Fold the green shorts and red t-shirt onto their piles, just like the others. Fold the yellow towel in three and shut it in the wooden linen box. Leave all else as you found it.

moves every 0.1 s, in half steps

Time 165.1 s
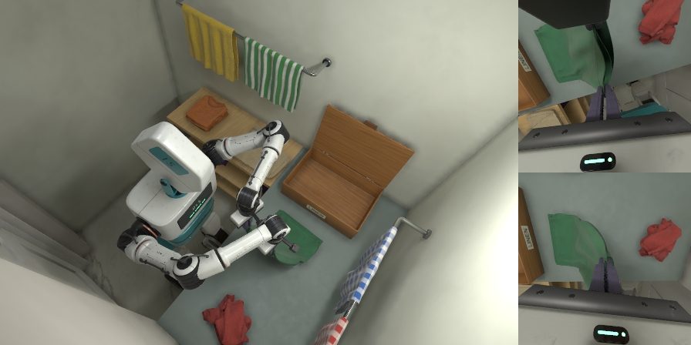C559 R525803339501600501427501431004e458745303 L501803364501600500427501431007e527739434

R502430504504520494500e483464513 L526430526504520494500
R500430506505522492500 L524432526507522493500
R500428506505522492500 L524430526507522493500
R498428506505522492500 L524430524505520492500e483478513
R498428506504522494500 L524430524505522492500e481474512
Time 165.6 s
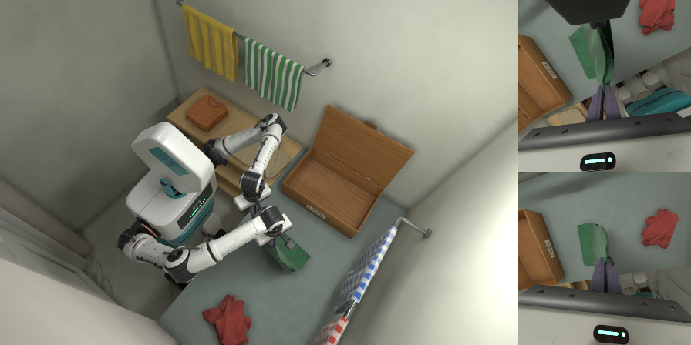C559 R525786340508600504416509446004e453736306 L508786370507600503416507446007e523734439

R497426508505524492500 L522428522507524493500e473468512
R497428508505526492500 L520428520507524491500e461458513
R496432506503528492500 L519432514505528488500e455456512
R493436507503530490500 L517438507505530490500e457460509
R492446503503530490500 L516448503503530490500e472474504
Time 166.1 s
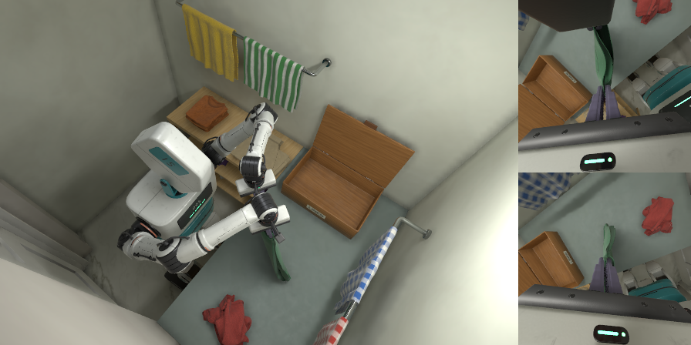C559 R524765342518598504406518472004e449728311 L514765375517599504406517472006e514724442

R490454497503532490500 L514456497501532490500e486486501
R486460495501532490500 L515460493501532488500e484486501
R482462495499532490500 L517462493501532488500e480484502
R479464490501532492500 L517464491499532490500e486490503
R477468488501530492500 L519468490499532490500e494496500
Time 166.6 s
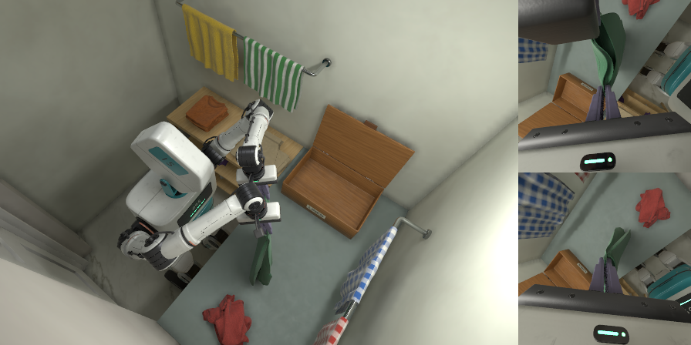C559 R519755340527596498404527502004e441722311 L518755373526596498404526502006e509720443

R477472486501530492500 L519472488501530490500
R475474486501530492500 L517476487501528490500
R477480486501526492500 L515482487499526492500
R481488488498520494500 L513488491498520494500
R487494493498514496500 L508494495500514496500
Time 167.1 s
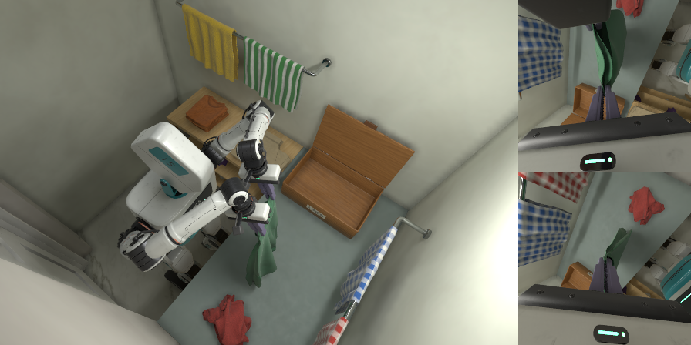C559 R514750337532594492409533523004e432717310 L522750370532595491408533523006e510721442

R492496495500508498500 L504496496500508496500
L502498498500504498500
R498498500500502500500
L500500500
hold
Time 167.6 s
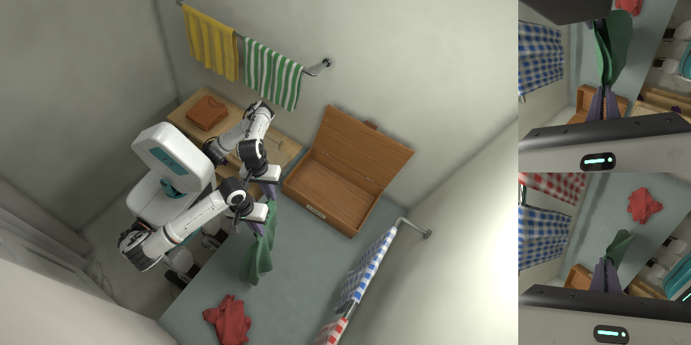C559 R513749336533594490410534526004e430716309 L523749370532594490410534526006e510721442

R500498500
hold
hold
hold
hold
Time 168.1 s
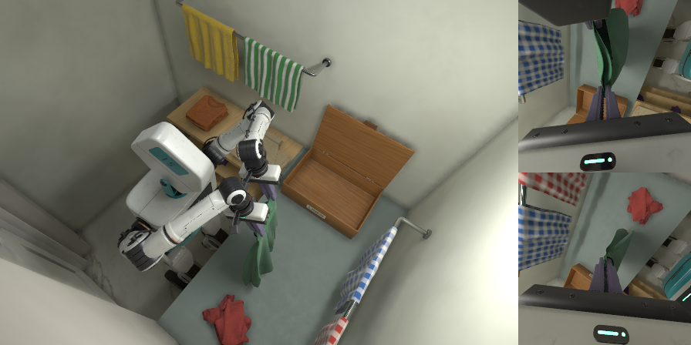C559 R513749336533594490410534526004e431716310 L523749370532594490410534526006e510721442

hold
hold
hold
hold
hold
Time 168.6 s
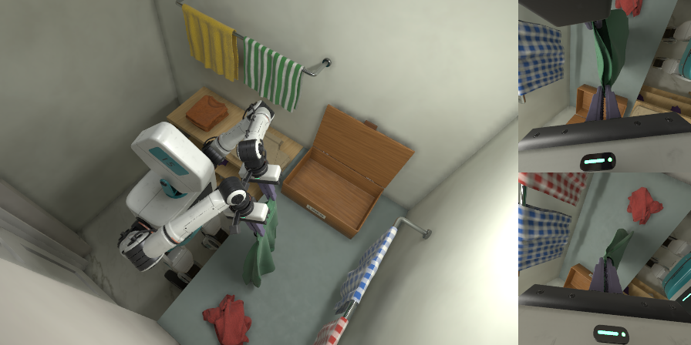C559 R513749336533594490410534526004e431716310 L523749370532594490410534526006e510721442

hold
hold
hold
hold
hold
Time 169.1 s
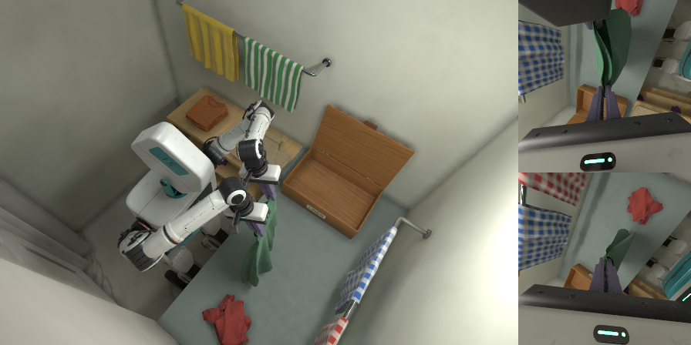C559 R513749336533594490410534526004e431716310 L523749370532594490410534526006e510721442

hold
hold
hold
hold
hold
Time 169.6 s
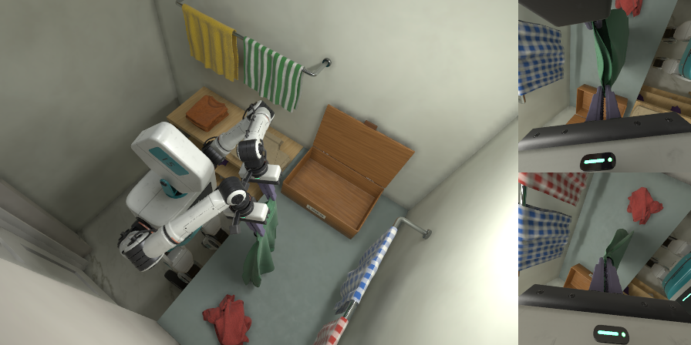C559 R513749336533594490410534526004e431716310 L523749370532594490410534526006e510721442

hold
hold
B497500500
B486500500
B471500500
B458500500
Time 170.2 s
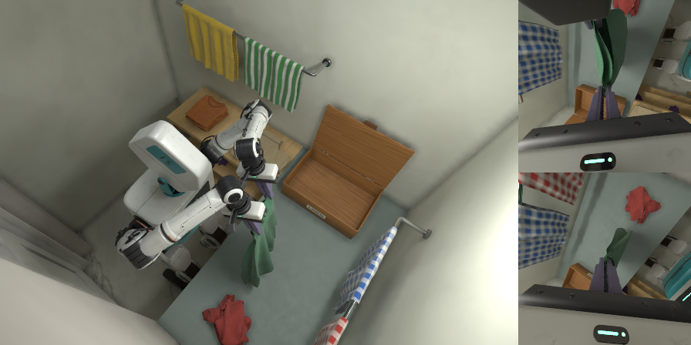C559 R510750338532594491410533527004e425716313 L520750371532594491409533526006e505721445

B455500500
B461500500
B476500500
B492500501
B501500505
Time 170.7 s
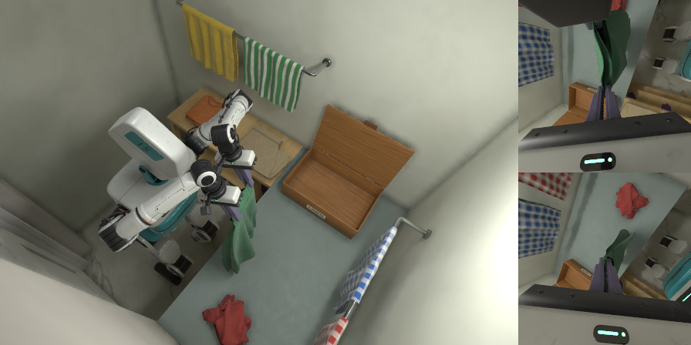C559 R492749349533594490410535526004e411716322 L502749383533594490410534526006e491721454

B503500513
B503500521
L498498504 B503500528
B503500535
R502500500 B503500542
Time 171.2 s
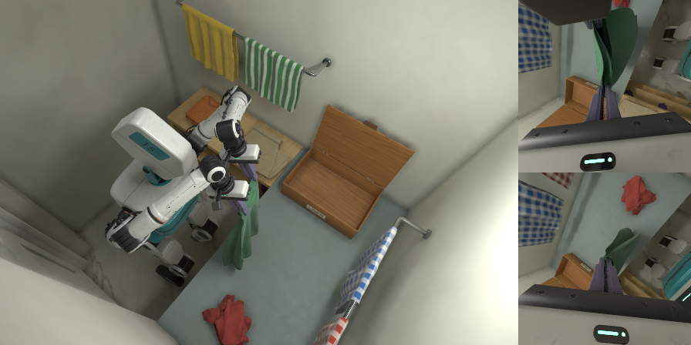C559 R499749356533594493408534518004e420716322 L506749390533594493408534518006e488721461

B503500549
B503500555
B504501560
L500500502 B505501565
B506500569
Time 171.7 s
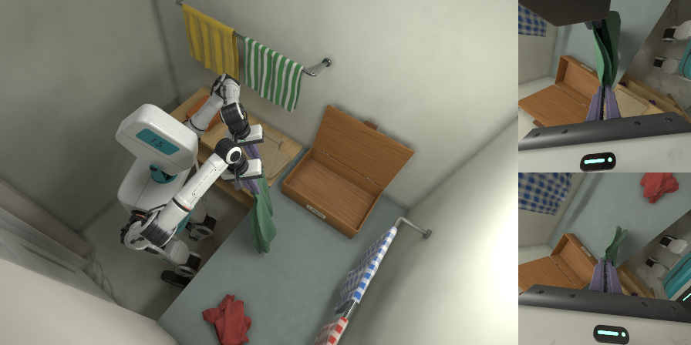C559 R510749378534594501406534498004e440716328 L509749413534594501406534498006e476721478

R500500502500498500500 B506500573
L498498500 B506500576
R500498502 B506501579
B506501581
L500500502500498500490 B506500582
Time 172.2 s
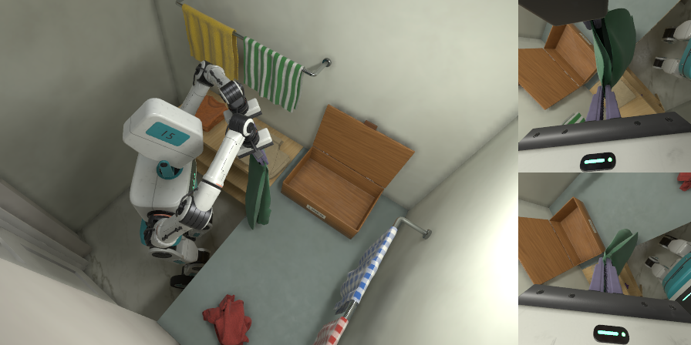C559 R516749410532594511411534470004e464716341 L505749443532594510411534471006e454721496

B507500582
B507500581
B506501580
B506501579
B506501577
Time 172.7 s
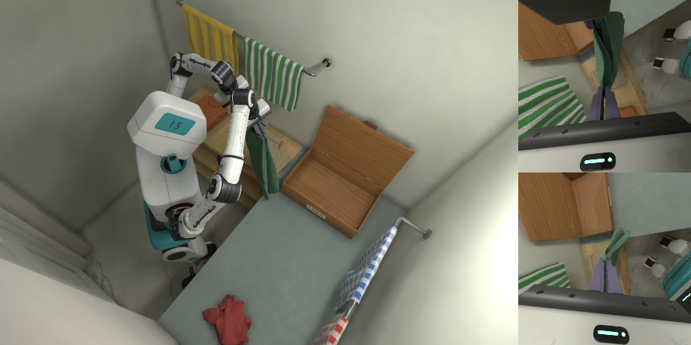C559 R513749441528594519423534446004e484716363 L494750470528594519423533446006e427721506

B506500573
L500498498 B505500569
B505500565
B505500560
B504500554
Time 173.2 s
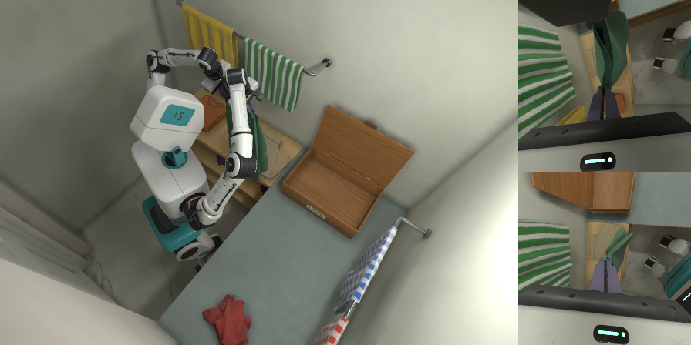C559 R501749471521594526441534426004e495716384 L474749492521594526441534426006e403721508

B504500548
R500498496 L500500498 B503500542
B503500535
B502500528
B502500520
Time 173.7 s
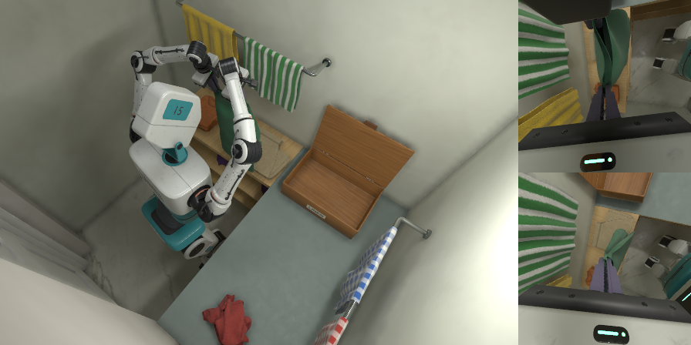C559 R492749484517594529453534418004e499716398 L462749502517594529453534418006e389721507

B501500513
L502498498
hold
hold
L500500500
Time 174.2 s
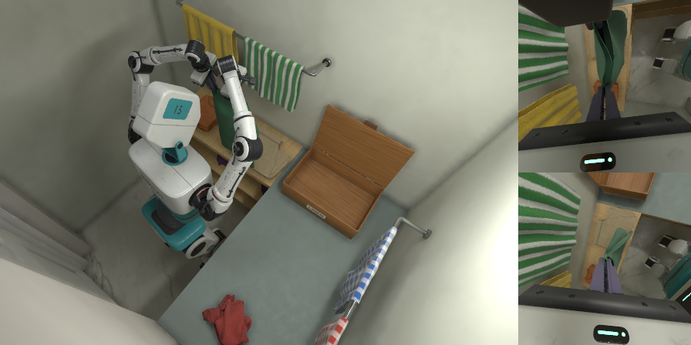C559 R491749486516594530455534417004e499716400 L460749503516594530455534417006e387721506

hold
L500500500500500498500
hold
L498500500500500500500
hold
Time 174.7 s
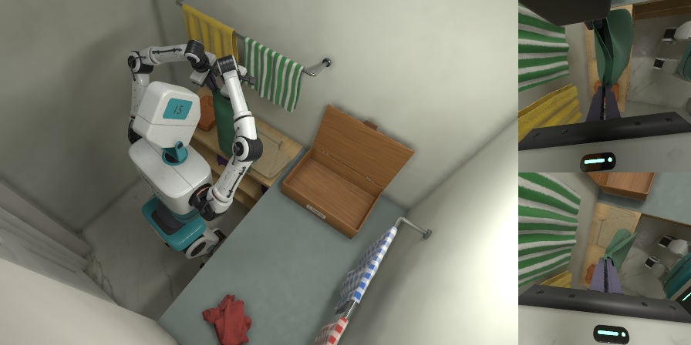C559 R491749486516594530455534417004e499716400 L460749503517594530455534417006e387721506

hold
hold
hold
hold
hold
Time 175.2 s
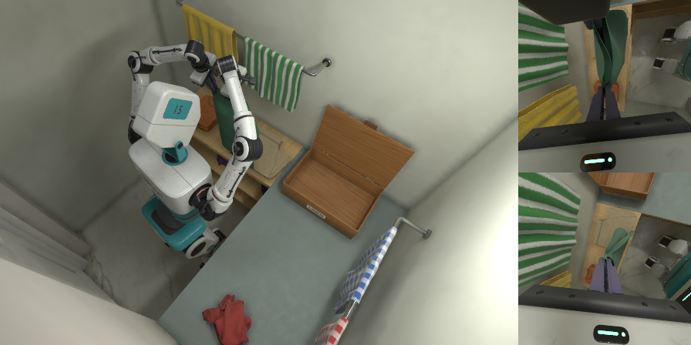C559 R491749486516594530455534417004e499716400 L460749503517594529455534417006e387721506

hold
hold
hold
hold
hold
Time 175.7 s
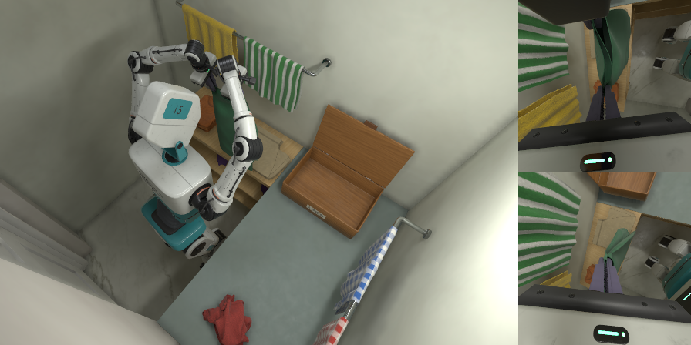C559 R491749486516594530455534417004e499716400 L460749503517594529455534417006e387721506

hold
hold
hold
hold
hold
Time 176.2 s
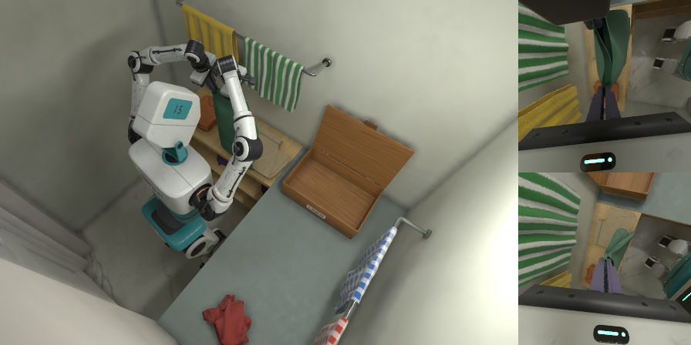C559 R491749486516594530455534417004e499716400 L460749503517594529455534417006e387721506

hold
hold
hold
hold
hold
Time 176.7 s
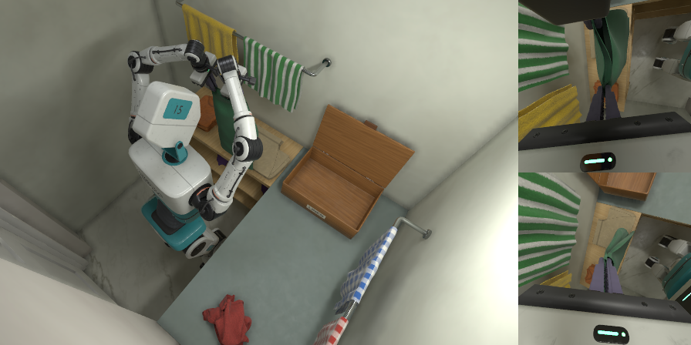C559 R491749486516594530455534417004e499716400 L460749503517594529455534417006e387721506

hold
hold
hold
hold
hold
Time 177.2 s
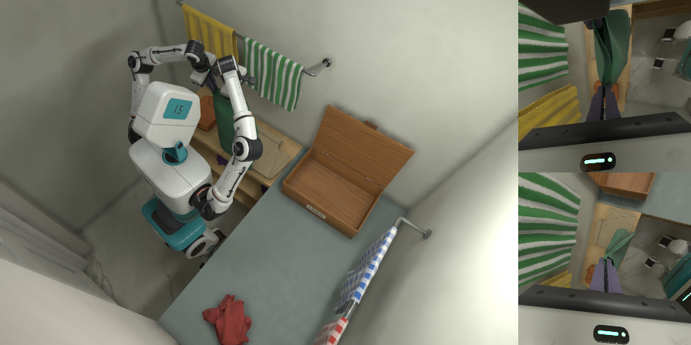C559 R491749486516594530455534417004e499716400 L460749503517594529455534417006e387721506

hold
B500500499
B501500494
B501500487
B502500479
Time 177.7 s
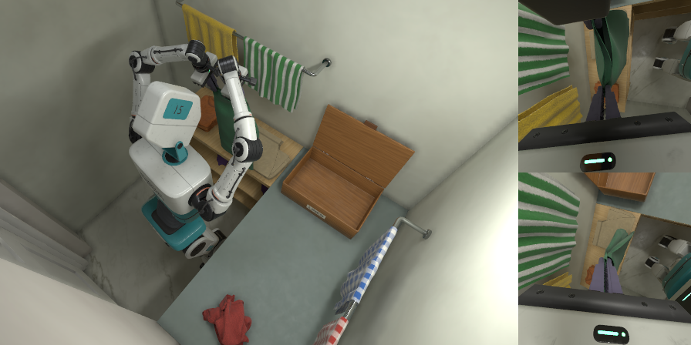C559 R492749485517594530454534418004e499716398 L462749502517594529453534418006e389721507

B502500471
R502500498 L502500498 B503500464
B504500458
B504500452
B504500446
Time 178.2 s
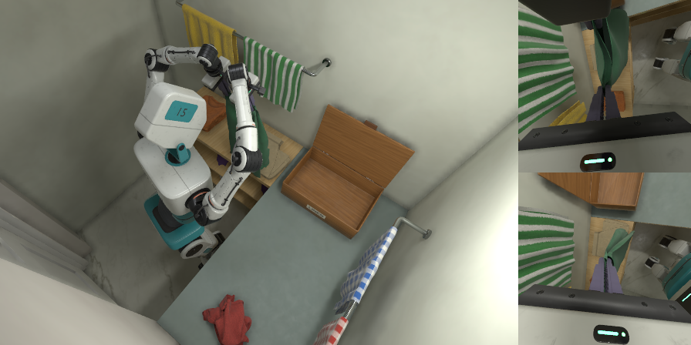C559 R504749474521594527442534426004e499716387 L477750495521594526442534426006e405721511

R500498498500502500500 B505499441
B506499436
L502500498500502500500 B506500431
B506500427
B507500424
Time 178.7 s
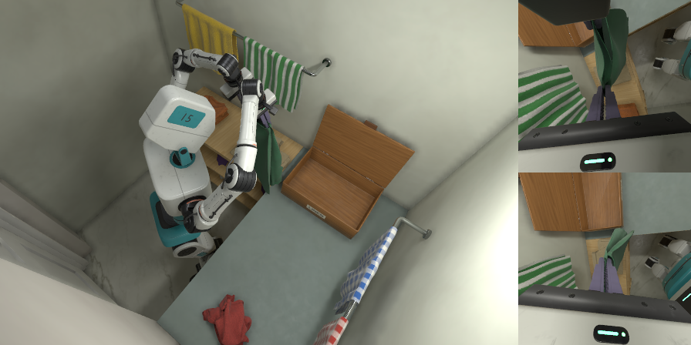C559 R520749451527594521425534443004e493716369 L499750479527594520425534443006e434721512

R498498498 B507499422
B507499420
B507499418
B507500417
B507500418
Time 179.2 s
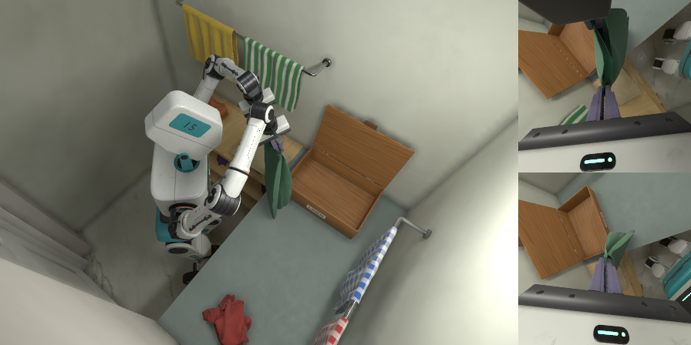C559 R531749422532594512412534466004e481716349 L519750454531594512412534466006e468721503

B507500419
B507499420
B506499422
B506499425
B506500429
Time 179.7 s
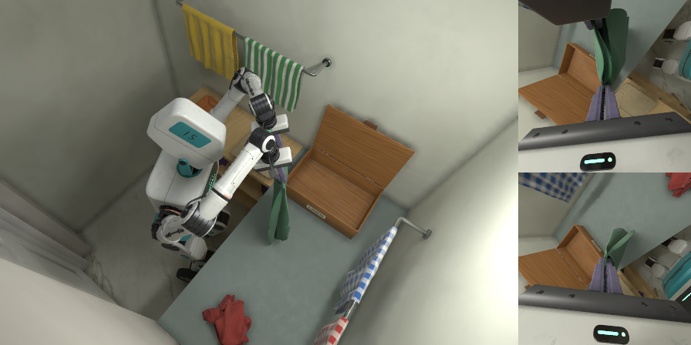C559 R533749385534594501406534497004e463716334 L532750420534594501406534497006e498721485

B506500433
B506500437
B505500442
B504500448
L500498502 B504500454
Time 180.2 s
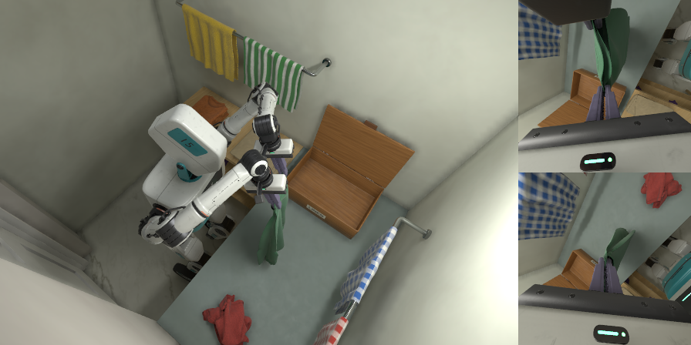C559 R526749360533594493408534519004e447716326 L534750394533594493408534519006e516721465

R500498502 B504500461
B503500467
L500500502 B502499474
B501499481
R500500502 B501500489
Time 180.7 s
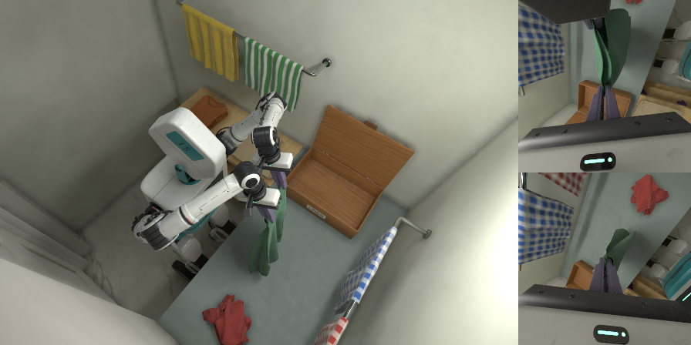C559 R521749348532594489411534530004e438716324 L532749381532594489411534530006e523721454

hold
L502500504
hold
hold
hold
